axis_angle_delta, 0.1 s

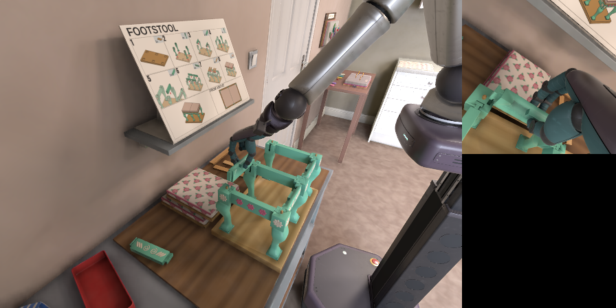R 586 239 250, 2 7 -100, 98 -21 0, 12, tips 15 32 124, 24 59 125, 6 59 125, -10 42 56, -22 42 51. Base. Camera 411 785 659, 30 -78 -55, -93 -36 1

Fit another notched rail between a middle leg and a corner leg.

position: 0.0 0.0 -0.5; rotation: -0.03 -0.53 -0.85 0.4; gripper: 0.0; thumb: 0.2 1.6 -0.5; index: -0.2 -0.8 -0.3; middle: -0.1 -0.8 -0.4; ring: 0.0 0.1 0.0; little: 0.0 0.0 0.0
base: 0.0 0.0 0.0
